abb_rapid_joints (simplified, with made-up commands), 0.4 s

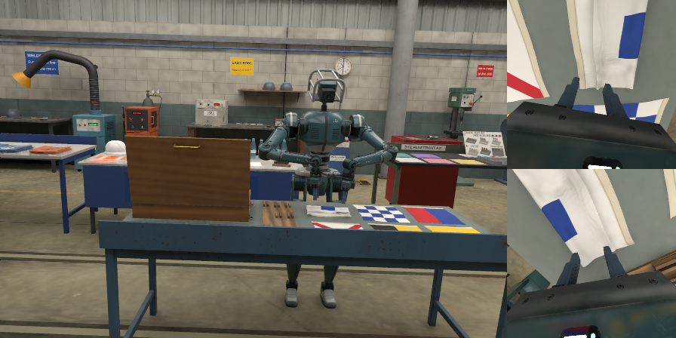R joints 61 31 -86 106 63 -82 5, 391 -76 77, 1 6 -100, 94 -34 -1, 44. L joints 67 26 -88 90 71 -79 -46, 453 72 80, -1 -7 -100, -94 35 -1, 44. Torso joints 483. Base. Camera 2496 -443 663, -98 0 -20, -1 100 3
T_ROB_R: MoveAbsJ [61.0,31.0,-86.2,105.5,63.3,-82.3,4.7], v10, fine, tool0;
T_ROB_R: g_MoveTo 44.4;
T_ROB_L: MoveAbsJ [66.7,25.9,-87.7,89.9,71.3,-79.0,-45.6], v10, fine, tool0;
T_ROB_L: g_MoveTo 44.5;
Set_torso [483.5];
Set_base [0.0,0.0,0.0];

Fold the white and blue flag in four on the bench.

T_ROB_R: MoveAbsJ [60.5,31.8,-87.8,107.4,62.3,-82.2,1.8], v50, fine, tool0;
T_ROB_R: g_MoveTo 41.4;
T_ROB_L: MoveAbsJ [64.9,28.5,-88.6,96.2,67.9,-79.3,-36.7], v80, fine, tool0;
T_ROB_L: g_MoveTo 41.5;
Set_base [0.0,0.2,0.0];
